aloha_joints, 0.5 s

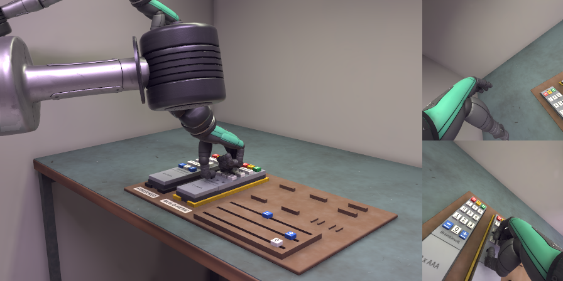R joints 109 36 -110 93 57 -56 75, 633 -118 31, 3 2 -100, 100 -4 3, 7, tips 18 31 106, 19 62 103, 7 44 73, -10 40 66, -22 40 58. L joints 115 24 -80 61 71 -80 37, 699 126 280, 0 0 -100, -100 0 0, 96, tips 15 12 123, 21 -106 124, 4 -106 125, -13 -107 122, -28 -104 102. Torso joints 181. Base. Camera -55 -800 378, 67 69 -26, 71 -70 -1
[2.015, 0.415, -1.401, 1.066, 1.245, -1.394, 0.648, 1.00, 0.015, 0.012, 0.123, 0.021, -0.106, 0.124, 0.004, -0.106, 0.125, -0.013, -0.107, 0.122, -0.028, -0.104, 0.102, 1.895, 0.636, -1.924, 1.623, 0.987, -0.984, 1.300, 0.08, 0.018, 0.031, 0.106, 0.019, 0.062, 0.103, 0.007, 0.044, 0.073, -0.010, 0.040, 0.066, -0.022, 0.040, 0.058, 0.181, 0.000, 0.000, 0.000]

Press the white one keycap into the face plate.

[2.021, 0.414, -1.400, 1.067, 1.245, -1.398, 0.650, 1.00, 0.015, 0.012, 0.123, 0.021, -0.106, 0.124, 0.004, -0.106, 0.125, -0.013, -0.107, 0.122, -0.028, -0.104, 0.102, 1.925, 0.705, -1.908, 1.683, 1.037, -1.018, 1.242, 0.17, 0.018, 0.027, 0.106, 0.016, 0.073, 0.113, 0.006, 0.044, 0.074, -0.010, 0.041, 0.065, -0.022, 0.039, 0.060, 0.180, 0.000, 0.000, 0.000]
